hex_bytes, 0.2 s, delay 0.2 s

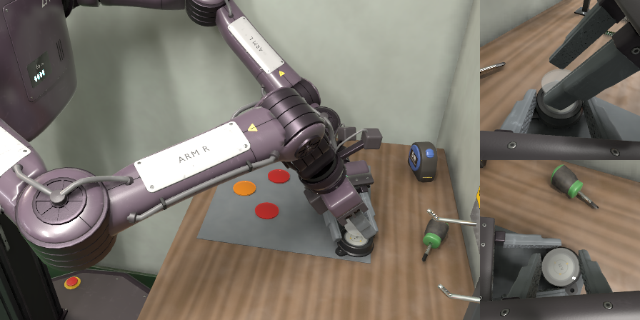R 192 554 605, 54 83 12, 22 0 -98, 44. L 187 589 617, 20 45 -87, -98 0 -22, 56. Camera 1413, -1 58 82, 100 2 0

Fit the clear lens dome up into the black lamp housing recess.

7F37FD803800800800BAA800800800800800800950
